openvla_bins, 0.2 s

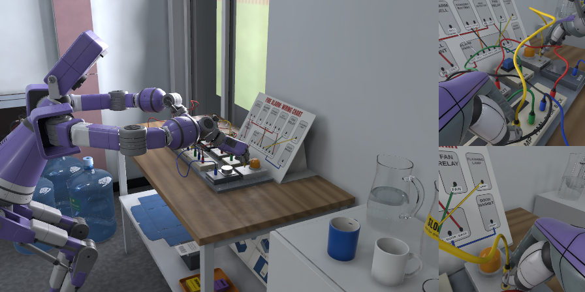R 98 58 1706, 31 66 68, 87 9 -48, 0, tips 15 37 125, 16 58 127, 6 45 62, -10 43 56. L -120 -13 1885, -5 98 -17, -100 -4 5, 0, tips 15 -36 124, 16 -57 126, 7 -45 63, -10 -43 56. Base. Camera 1552, 1 -93 -36

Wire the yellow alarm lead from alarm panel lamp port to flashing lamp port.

128 132 130 128 128 128 0 128 128 128 128 128 128 128 128 128 128 128 128 128 133 129 128 128 129 0 128 128 128 128 128 128 128 128 128 128 128 128 128 128 128
